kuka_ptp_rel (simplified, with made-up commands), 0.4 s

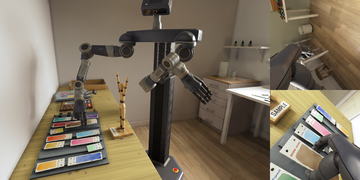R joints 58 86 -138 82 -18 18 89, 466 -268 52, 2 2 -100, 61 79 3, 51, tips 15 14 125, 23 80 125, 6 80 125, -10 41 62, -22 40 56. L joints -69 46 81 135 -96 -93 -35, 200 342 276, -70 29 -65, -58 -76 29, 96, tips 15 12 123, 21 -106 124, 4 -106 125, -13 -107 122, -28 -104 102. Torso joints 606. Base. Camera 1071 516 533, -80 -53 -27, -55 83 1

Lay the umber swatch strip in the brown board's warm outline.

R: PTP_REL {A1 12.08, A2 5.23, A3 -4.18, A4 14.90, A5 9.89, A6 -24.82, A7 10.09}
R: GRIP(36.4)
L: PTP_REL {A1 0.20, A2 0.02, A3 -0.01, A4 -0.14, A5 0.08, A6 0.06, A7 -0.03}
